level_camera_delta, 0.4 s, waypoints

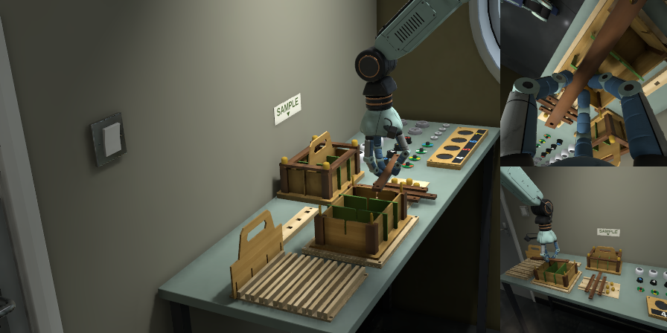R 266 594 1509, 6 100 -3, -91 6 40, 19, tips 0 -24 147, 12 7 146, -12 8 145. Base. Camera 772, -3 35 94, 100 8 0

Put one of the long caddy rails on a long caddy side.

R498546488500513500484t500510496i500493499m499494499
